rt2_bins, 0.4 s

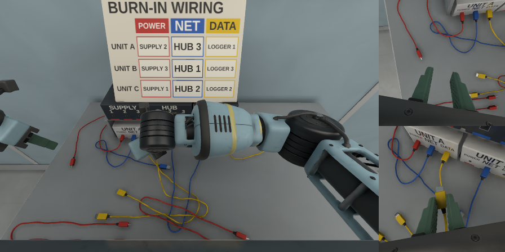R 452 127 125, 41 31 -86, 61 -80 0, 16. L 413 383 203, 30 -10 -95, -34 -94 0, 30. Base. Head 0 48. Camera 164 0 547, 67 0 -74, 0 -100 0

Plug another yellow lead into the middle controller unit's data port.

0 156 76 105 130 126 56 255 128 128 128 128 128 128 185 128 128 128 128 128
